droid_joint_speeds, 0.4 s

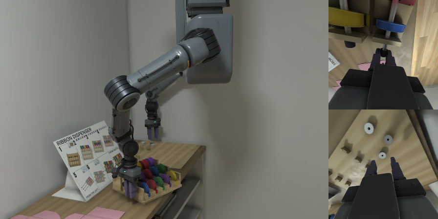R joints -12 69 -19 68 -53 -7 119, 250 -647 73, 0 1 -100, -79 -61 -1, 42. L joints 66 24 -123 93 -48 -24 21, 337 138 54, 0 0 -100, -70 72 0, 19. Torso joints 762. Base. Camera 205 1434 677, -2 -98 -20, -100 2 -3

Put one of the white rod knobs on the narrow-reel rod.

[0.10, -0.08, -0.05, -0.11, 0.00, -0.04, -0.08, 0.55, 0.00, 0.00, 0.00, 0.00, 0.00, 0.00, 0.00, 1.00, 0.000, 0.000, 0.000, 0.000]
